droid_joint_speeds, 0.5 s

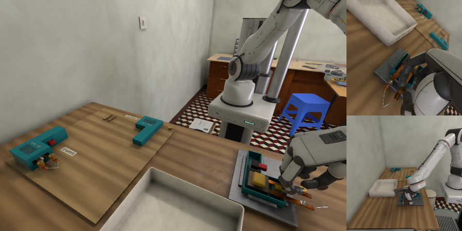R joints -47 30 96 -60 91 106, 510 297 43, 0 0 -100, 32 -95 0, 0, tips 14 54 154, 36 78 157, 9 63 98, -14 59 88, -31 57 79. Torso joints 479. Base. Camera 925 174 433, -71 -48 -51, -57 82 0

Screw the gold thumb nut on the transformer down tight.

[0.00, 0.00, 0.00, 0.00, 0.00, 0.00, 0.98, -0.011, -0.018, 0.003, 0.007, 0.019, 0.004, 0.000, 0.000, 0.000, 0.000, 0.000, 0.000, 0.000, 0.000, 0.000, 0.000, 0.000, 0.000, 0.000]
